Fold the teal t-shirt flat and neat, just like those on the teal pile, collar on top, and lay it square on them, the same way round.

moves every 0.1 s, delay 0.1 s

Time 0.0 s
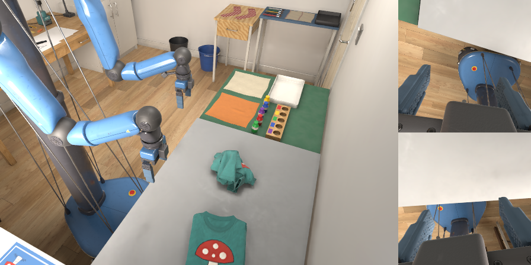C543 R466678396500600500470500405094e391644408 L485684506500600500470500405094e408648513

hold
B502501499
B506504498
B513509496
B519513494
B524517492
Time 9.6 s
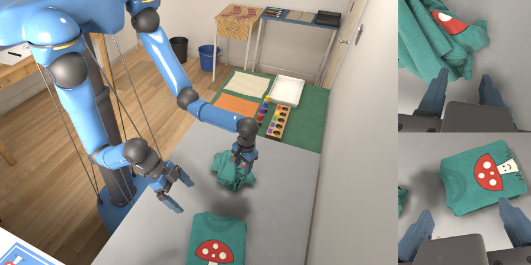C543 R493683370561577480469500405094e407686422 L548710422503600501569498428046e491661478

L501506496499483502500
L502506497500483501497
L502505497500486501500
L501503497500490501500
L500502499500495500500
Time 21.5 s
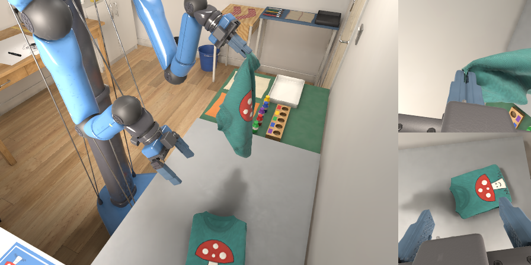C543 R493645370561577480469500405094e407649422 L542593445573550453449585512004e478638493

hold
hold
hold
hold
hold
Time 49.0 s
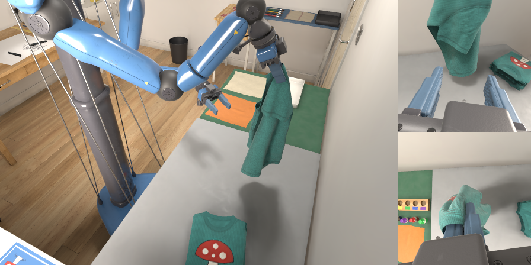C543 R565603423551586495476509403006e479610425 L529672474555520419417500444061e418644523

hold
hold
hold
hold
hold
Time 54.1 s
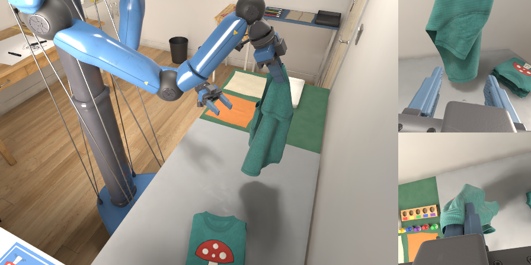C543 R565603423552585494459519411006e479610425 L531669469559518421420500440061e418644527

R500499500507511499500 L502494491500497500500
R500499500507511499500 L502494491499497499500
R499500500506511500500 L502493492499497499500
R499500500506511500500 L503493492499497499500
R500499500506511499500 L502494491499497499500
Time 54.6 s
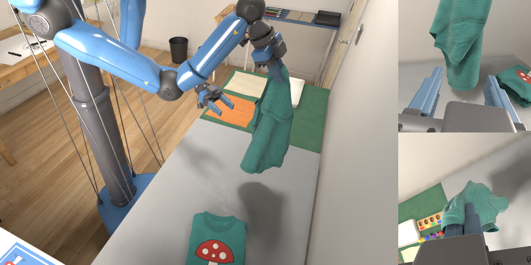C543 R565603423551586494442530424006e479610425 L532665465564517425424500435061e419644531

R500499500506511499500 L502494491499497499500
R500499500506510499500 L503493491499497499500
R500499500506510499500 L503493491499497499500
R500499500506511499500 L502493491499497500500
R499500500507511499500 L502494491499497500500
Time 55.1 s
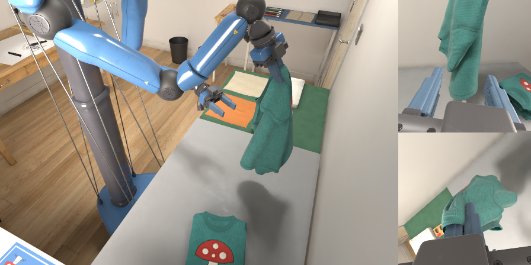C543 R565603423551586494428539442006e479610425 L534662460568515429428500431061e421644534

R499500500507511499500 L503494492499497499500
R500500500506511499500 L502494492500497499500
R500499500506511499500 L502494491500497499500
R499499500506510499500 L502494491499497499500
R499499500506510499500 L502494491499497500500
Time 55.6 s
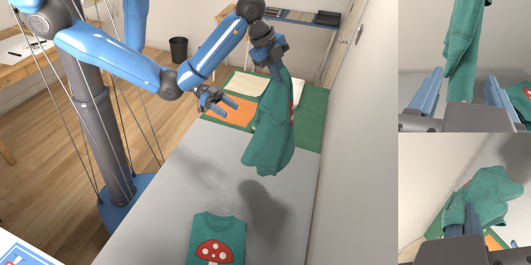C543 R565603423551586493419546464006e479610425 L535659455573513433432501427061e425645536

R500500500506511499500 L503493491499497500500
R500499500506511499500 L503493492499498499500
R500499500505508499500 L501495493500498499500
R499499501504506500500 L501496495
R499500501502503500500 L500497497499499500500
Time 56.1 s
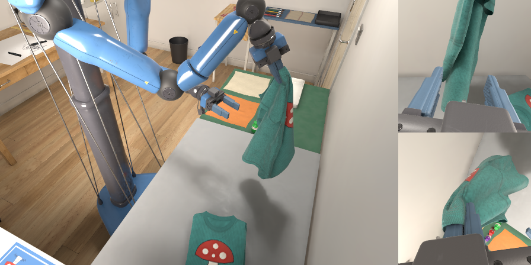C543 R565603422551586493415550484006e479610425 L537656450576511436435501424061e429646537

L500499500
hold
hold
hold
hold
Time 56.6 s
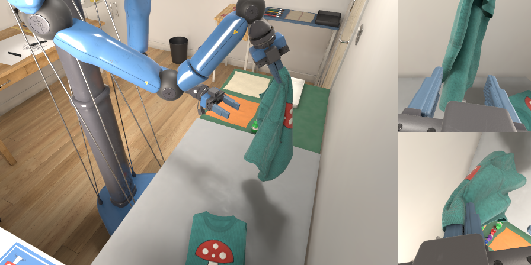C543 R565603423551586493415550486006e479610425 L537655450576511436436500423061e429646537

hold
hold
hold
hold
hold
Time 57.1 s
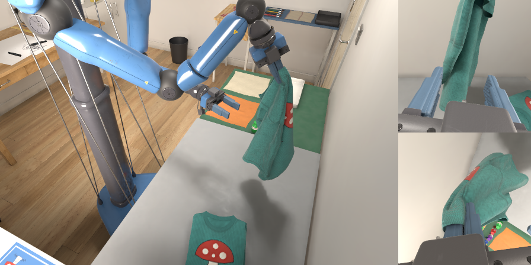C543 R565603423551586493415550486006e479610425 L537655450576511436436500423061e429646537

hold
hold
hold
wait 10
L505497496501498501496
L512495491502495502490
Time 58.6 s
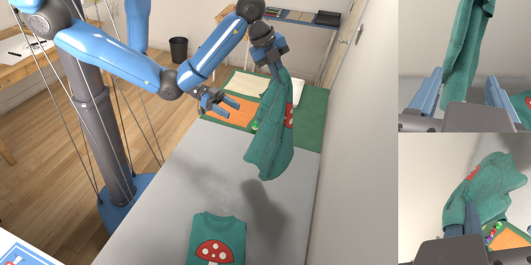C543 R565603423551586493415550486006e479610425 L537655450576511436436500423061e429646537

L518493488502493502500
L523492486502490503488
L524492486502489504500
L523494488502489504497
L521497490502492503500
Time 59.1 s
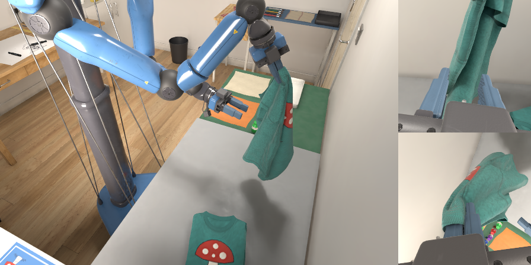C543 R565603423551586493415550486006e479610425 L547652443584517449448500415043e441648529

L520498490502494502500
L519500490
R500499500 L518502490
L517504492
L516505493
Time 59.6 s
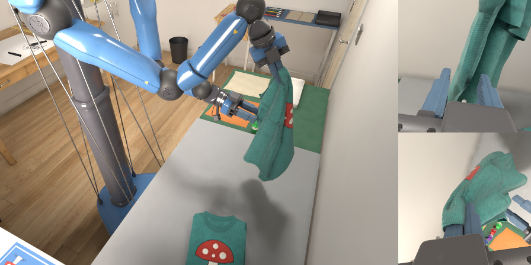C543 R565603423551586493415550486006e479610425 L559652438588521458457500410040e451649519

L512505495
L508503496
hold
L500500500
hold
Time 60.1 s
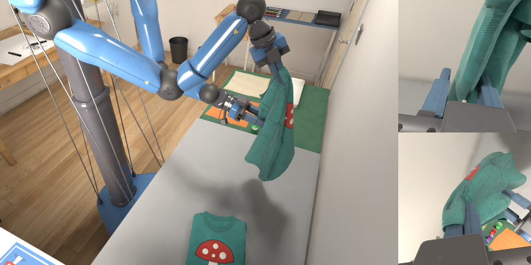C543 R565603422551586493414550486006e479610425 L565654435588521457456500410040e455648515

hold
hold
hold
hold
hold
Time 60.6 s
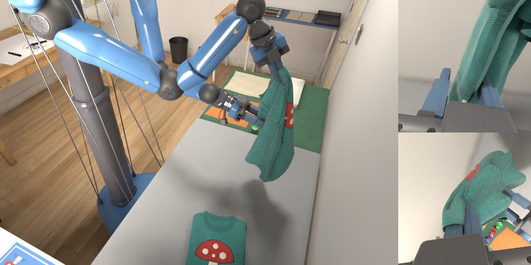C543 R565603423551586493415550486006e479610425 L565654435588521457456500410040e455648515

hold
hold
hold
hold
hold
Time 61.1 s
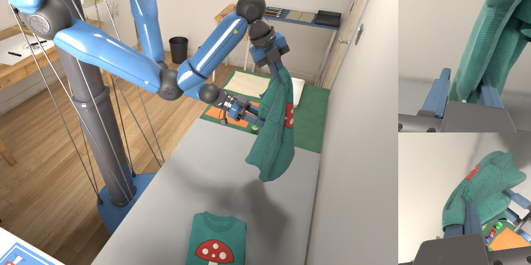C543 R565603423551586493415550486006e479610425 L565654435588521457456500410040e455648515

hold
hold
hold
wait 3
L500500500500500500460
hold
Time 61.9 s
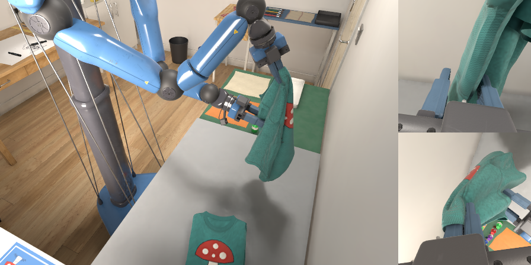C543 R565603423551586493415550486006e479610425 L565654435588521457456500410040e455648515

hold
hold
hold
hold
hold
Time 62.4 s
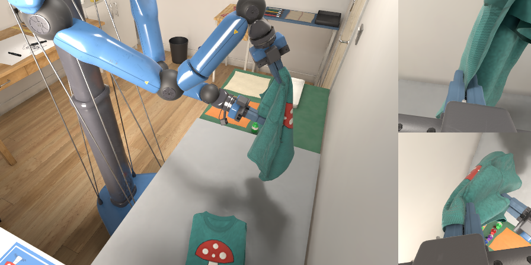C543 R565603423551586493415550486006e479610425 L565654435588521457456500410007e455648515

hold
hold
hold
hold
R498500499498497500500 L500498504502501500500
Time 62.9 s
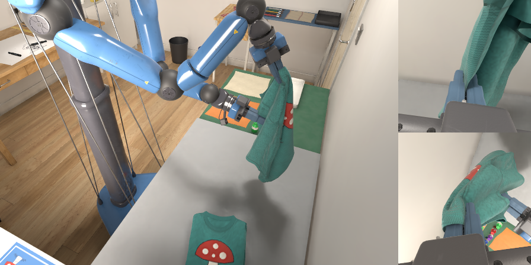C543 R565603423551586493415550486006e479610425 L565654435588521457456500410007e455648515

R496501498495494500500 L501497508504502500500
R493502496493491500500 L501497512506502500500
R492503495491488501500 L501496515508502499500
R492504495490487501500 L502496517509503499500
R491503495490487501500 L502496517509503500500
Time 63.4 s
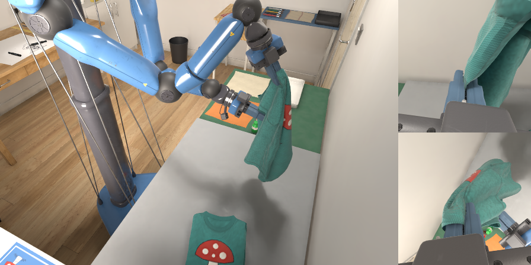C543 R563604421552585491417547469006e478612425 L565653440587525457454508412007e454648517

R491503494490488501500 L501495516509503500500
R491503494490488501500 L501495515509503500500
R491504495491487501500 L500495515509503499500
R491504495491487501500 L500495515509503499500
R491503495490487500500 L500494514509503500500
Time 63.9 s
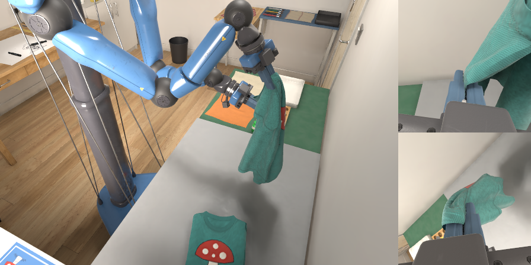C543 R558606418553584488428537441006e474617424 L566650449584532456448523418007e452648519

R491503495490487500500 L500494514509503500500
R491503495490487501500 L499494513509503500500
R490503496490487501500 L499494512509503499500
R490503496490487501500 L499494511509503499500
R490503495490487501500 L498494510509503500500
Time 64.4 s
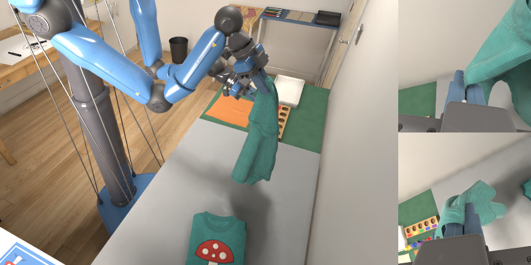C543 R553608415556582486446523419006e470622423 L566647456582539457444537426007e452649520

R490503495490487501500 L497493509509503500500
R490504495491487500500 L497494509509503500500
R490504495491487500500 L497494507509503500500
R490503496490487501500 L496494506509503500500
R490503496490487501500 L495493505509503499500
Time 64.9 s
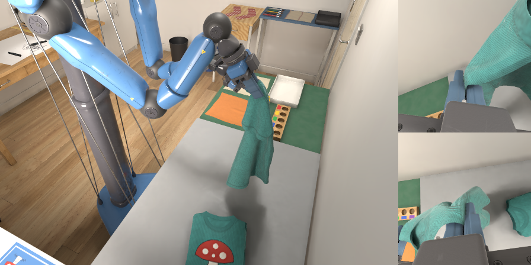C543 R548610412558580486468506405006e464627422 L564644461579546460439549438007e453648520

R489504496490487501500 L495493503509504499500
R489504495490488502500 L494493502509505500500
R489503495489489503500 L494493502509505500500
R488504495489488503500 L494493502509506500500
R488504496489488503500 L494493502509506500500
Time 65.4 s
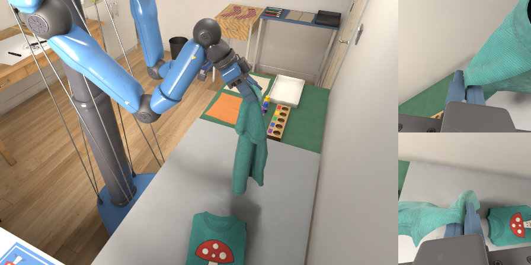C543 R542613410559579484492486401006e459630421 L561640463576553462435559452007e455648519

R488504496489489503500 L493492502509506500500
R488503496489489503500 L493492502509506500500
R488504495489488504500 L493492502509506499500
R488504495489488503500 L492492502509507499500
R487504495489488503500 L492492502509507500500
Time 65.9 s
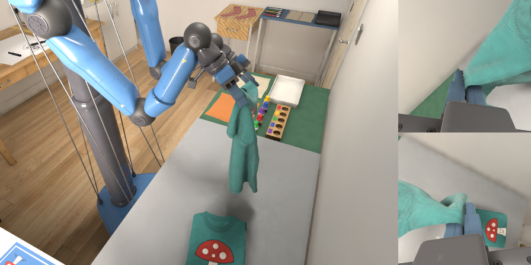C543 R535615407559579481516465408006e455634421 L558636464572559463431566471007e458648517

R487504496489488503500 L492492502509506500500
R487503496489489503500 L492491502509506500500
R487504496489489503500 L492491502509506500500
R487504496490488503500 L492491502509506500500
R487504496490488503500 L491491502509506500500
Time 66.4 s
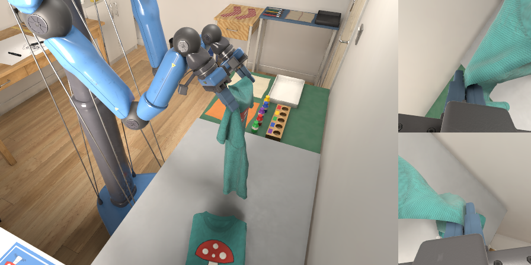C543 R528617405559577477538449423006e448638421 L553632465568565465429570492007e461647515

R487503496489489503500 L491491501509506500500
R486503496489489503500 L491490501509506500500
R486504496489488503500 L491490501509506500500
R486504496489488503500 L490490502509506500500
R486504496489488504500 L490490501509506499500
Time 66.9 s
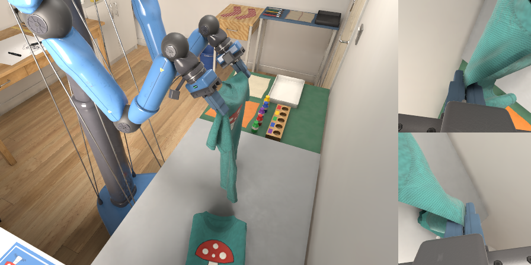C543 R521620402560576475556437446006e441641421 L548627466564571469429569512007e466646511

R487504496489489503500 L490491501508506500500
R489503497491491502500 L492492501507505500500
R492502498494494502500 L494494501505504500500
R496501499497497501500 L497497500
R499500500
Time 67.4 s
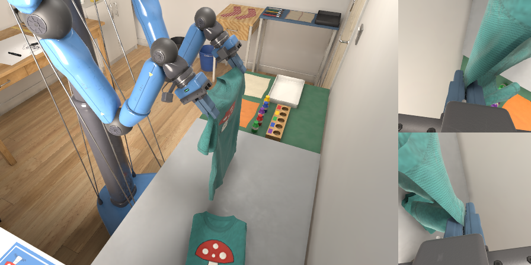C543 R514621400561574473568433469006e434644421 L543622467561574473432567529007e470645508

hold
hold
hold
hold
hold
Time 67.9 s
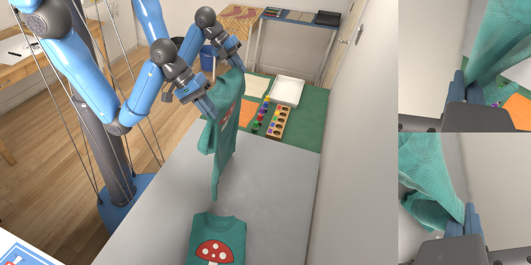C543 R514622400561574473568433470006e434644421 L543622467561574473432567529007e470644507

hold
hold
hold
hold
hold
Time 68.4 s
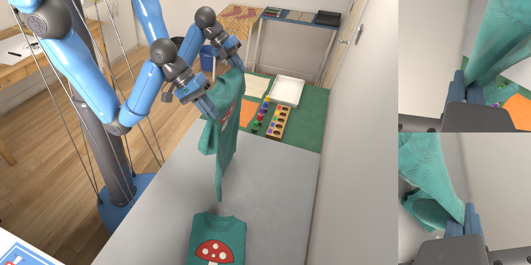C543 R514622400561574473568433470006e434644421 L543622467561574473432567529007e470644507

hold
hold
hold
hold
hold
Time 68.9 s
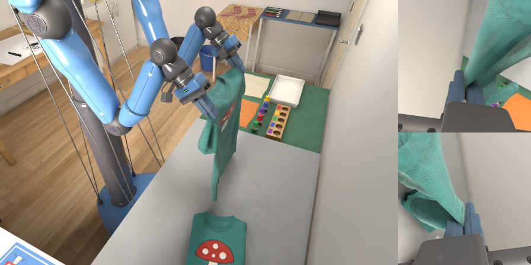C543 R514622400561574473568433470006e434644421 L543622467561574473432567529007e470644507

hold
hold
hold
hold
hold
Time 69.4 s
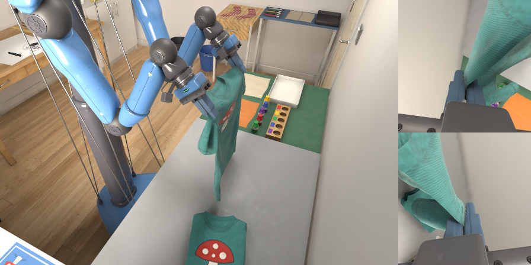C543 R514622400561574473568433470006e434644421 L543622467561574473432567529007e470644507

hold
hold
hold
hold
hold
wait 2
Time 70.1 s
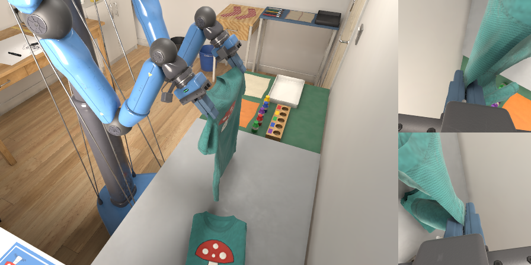C543 R514622400561574473568433470006e434644421 L543622467561574473432567529007e470644507

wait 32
B498501500
B491502500
B480504500
B469507500
L493496504500500499500 B459509500
L493496505 B451511500
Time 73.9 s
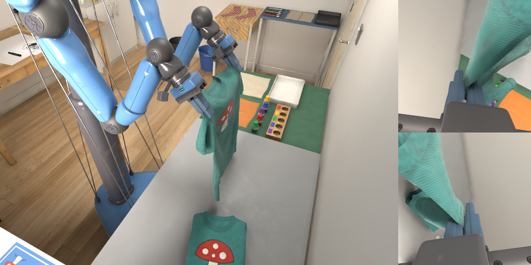C543 R509623404561575473568434470006e427644425 L538623470561575473431566530007e464644512

B445512500
B441513500
B438514500
B438514500
B439513500
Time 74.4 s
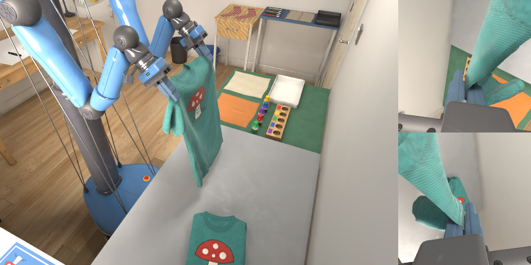C543 R482622424561574473568433470006e401644444 L511622490561574473432567530007e438644531

B443512500
B448512500
B455511499
B463508499
B472506500
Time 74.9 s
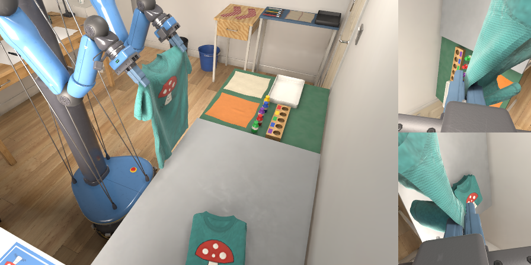C543 R455621443562574473568433470006e375644463 L484621509562574473432567529007e412644549

B483504501
B494501500
hold
hold
hold
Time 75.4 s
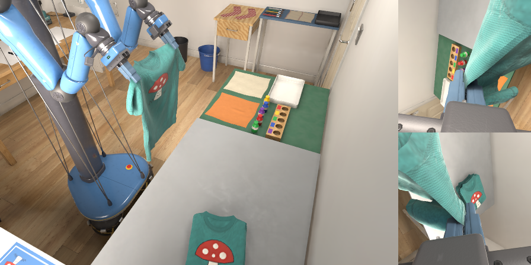C543 R449621447561574473568433470006e368644467 L478622514561574473432567530007e405644554

hold
hold
B500500500
hold
hold
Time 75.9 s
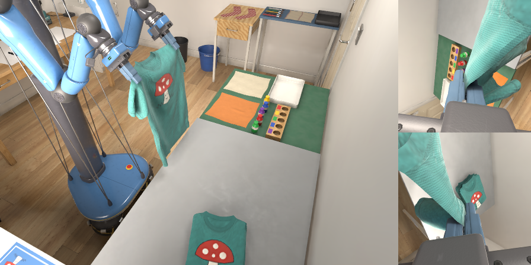C543 R449621447561574473568433470006e369644467 L478622513561574473432567530007e405644554

hold
hold
hold
hold
hold
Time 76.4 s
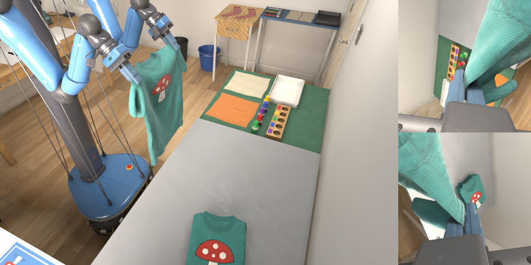C543 R450622446561574473568433470006e369644467 L479622513561574473432567530007e405644554

hold
hold
hold
hold
hold
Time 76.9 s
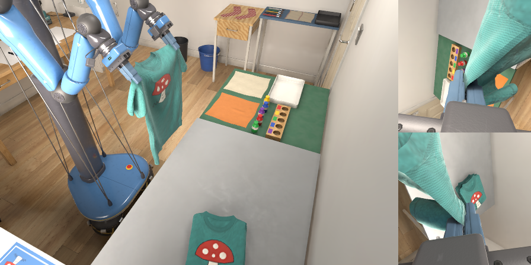C543 R449622446561574473568433470006e369644467 L479622513561574473432567530007e405644554

hold
hold
hold
hold
hold
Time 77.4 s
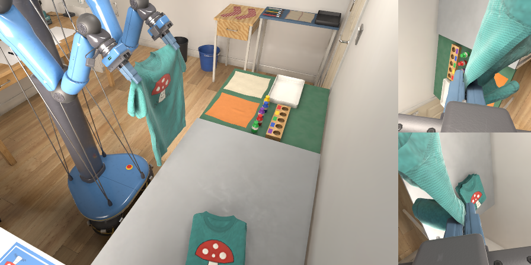C543 R449622447561574473568433470006e369644467 L478622513561574473432567530007e405644554

hold
hold
hold
hold
hold
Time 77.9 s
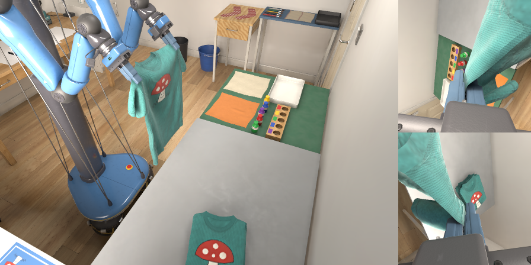C543 R449622447561574473568433470006e369644467 L478622513561574473432567530007e405644554

hold
hold
hold
hold
hold
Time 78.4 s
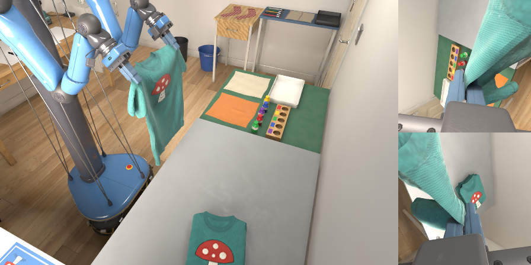C543 R449622447561574473568433470006e369644467 L479622513561574473432567530007e405644554

hold
hold
hold
hold
hold
hold
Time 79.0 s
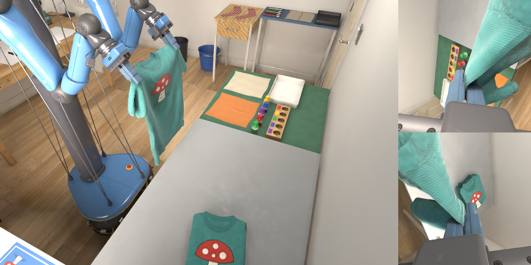C543 R449622447561574473568433470006e369644467 L479622513561574473432567530007e405644554

hold
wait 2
R496500502 L497500502
R493501504 L493501505
R489504506 L489504508
R487506507500499501500 L487507510500500501500
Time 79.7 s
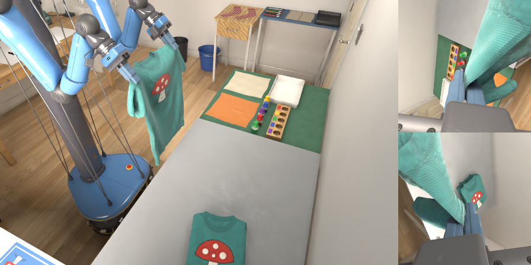C543 R447622448561574473568433470006e367644467 L477622514561574473432567530007e404645555

R488509505 L488508509
R492511503501500501500 L492510506501500502500
R495515502502500504500 L496514503502500504500
R498518501503500507500 L498518502504500507500
R499523500504500509500 L499523501504500509500
